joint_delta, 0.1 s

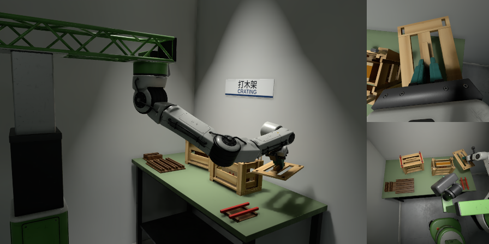R joints 68 62 -75 80 -113 62 -14, 938 -190 986, 57 18 -80, 31 -95 1, 15. Torso joints 495. Base. Camera -131 -1000 1355, 53 84 -14, 85 -53 3

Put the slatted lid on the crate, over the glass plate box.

R489529528524549548468485 B500500500
